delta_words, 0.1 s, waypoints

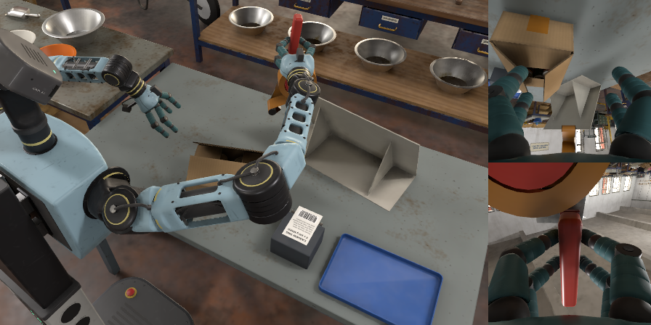R 125 594 979, -2 0 100, -100 -7 -2, 15, tips 19 -15 130, 19 16 130, -19 15 130, -19 -16 130. L -237 837 970, 57 82 1, -2 0 100, 96, tips 19 56 131, 19 -55 131, -19 -56 131, -19 55 131. Base. Camera 1839, -1 73 68, 100 1 0

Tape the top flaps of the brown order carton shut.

R away 1 tipaway 0 close 15t500520490i500467481m500466480r500533480 L away 1 close 1t500500501i500500500m500500500r500500500 B477524405
